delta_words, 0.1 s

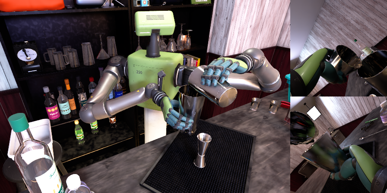R 168 398 571, 91 20 -37, -38 -1 -93, 67, tips 15 3 125, 20 86 126, 4 85 125, -13 84 122, -28 82 109. L 195 244 494, -52 64 -56, 60 74 29, 68, tips 15 -3 124, 21 -86 125, 4 -86 125, -13 -85 122, -27 -81 109. Camera 1603, -1 48 88, 100 2 0

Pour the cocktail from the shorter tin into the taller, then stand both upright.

R left 10 down 2 near 5 cw 2 close 15t501519500i500490500m500492499r500496500l500500500 L right 4 down 13 near 10 tipaway 8 tipleft 3 close 15t500479500i500510499m500507499r500503500l500500500
